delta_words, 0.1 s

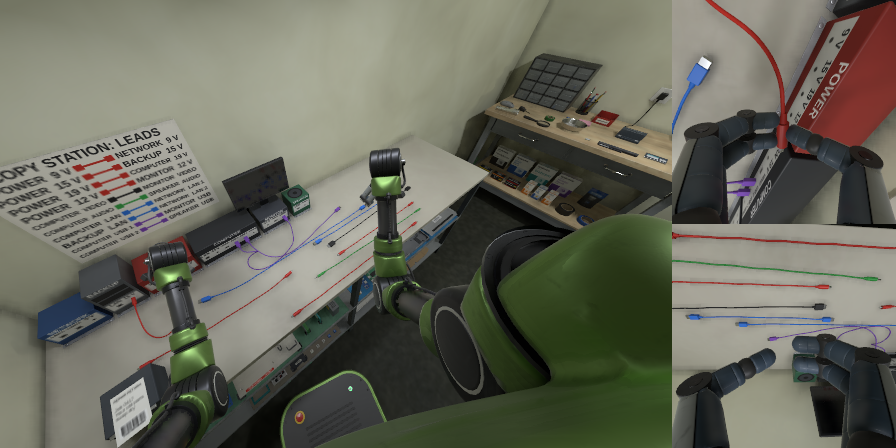R 125 554 580, -22 95 20, -68 0 -73, 16, tips 0 -17 130, 12 16 131, -12 16 131. L -546 708 390, -19 96 19, -83 -27 49, 6, tips 0 10 128, 12 -13 131, -12 -12 130. Base. Head -24 50. Camera 1661, 0 77 64, 100 0 0

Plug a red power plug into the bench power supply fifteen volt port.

R left 1 down 1 away 1 close 1t500500500i500500500m500501500 L left 2 down 6 near 28 tipnear 1 ccw 18 tipright 6 close 6t500492496i500509496m500507497 B500500500
